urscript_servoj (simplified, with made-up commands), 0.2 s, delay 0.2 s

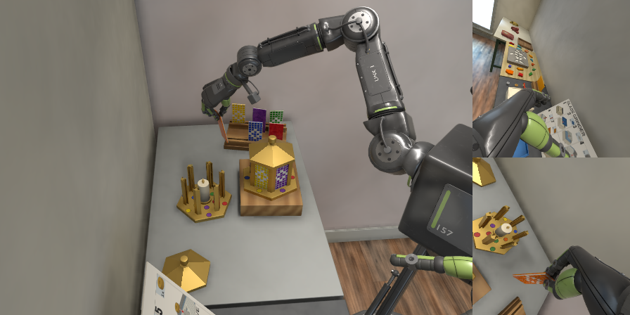R joints 38 140 -76 94 117 -32 -20, 109 -747 234, -29 -26 -92, 86 -49 -13, 0, tips 15 37 125, 24 51 126, 6 54 125, -10 43 56, -22 42 51. L joints 112 27 -68 121 -124 99 -19, 458 1 477, 60 -71 -38, -71 -69 16, 96, tips 15 12 123, 21 -106 124, 4 -106 125, -13 -107 122, -28 -104 102. Torso joints 394. Base. Camera 832 53 985, -54 -54 -65, -71 71 0
right: servoj([0.6633, 2.4460, -1.3349, 1.6456, 2.0387, -0.5653, -0.3521])
right: rq_move(254)
right: set_thumb([0.015, 0.037, 0.125])
right: set_index([0.024, 0.051, 0.126])
right: set_middle([0.006, 0.054, 0.125])
right: set_ring([-0.010, 0.043, 0.056])
right: set_little([-0.022, 0.042, 0.051])
left: servoj([1.9483, 0.4764, -1.1851, 2.1198, -2.1604, 1.7253, -0.3304])
left: rq_move(0)
left: set_thumb([0.015, 0.012, 0.123])
left: set_index([0.021, -0.106, 0.124])
left: set_middle([0.004, -0.106, 0.125])
left: set_ring([-0.013, -0.107, 0.122])
left: set_little([-0.028, -0.104, 0.102])
set_torso([0.394])
set_base([0.000, 0.000, 0.0000])

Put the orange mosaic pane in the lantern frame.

right: servoj([1.0065, 2.3560, -1.3056, 1.5708, 2.1486, -0.7949, -1.0012])
right: rq_move(255)
right: set_thumb([0.018, 0.048, 0.121])
right: set_index([0.022, 0.045, 0.123])
right: set_middle([0.006, 0.050, 0.123])
right: set_ring([-0.011, 0.044, 0.055])
right: set_little([-0.021, 0.041, 0.052])
left: servoj([1.9485, 0.4766, -1.1852, 2.1199, -2.1604, 1.7262, -0.3300])
set_base([0.000, 0.000, 0.0001])
